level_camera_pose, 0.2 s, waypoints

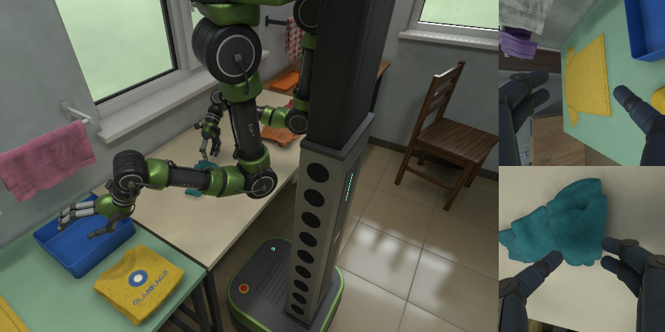R -190 754 1032, -10 98 -19, 46 22 86, 41, tips 0 -30 146, 12 29 147, -12 28 147. L -455 592 501, -86 44 -24, 37 88 29, 70, tips 0 44 146, 12 -44 147, -12 -43 147. Base. Camera 979, -2 62 78, 100 3 0
R453689508490598481546522586041t500500500i500500500m500500500 L386648375414544476537588529070t500500500i500500500m500500500 B500500500

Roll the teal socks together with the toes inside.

R453689509489597479545524586041
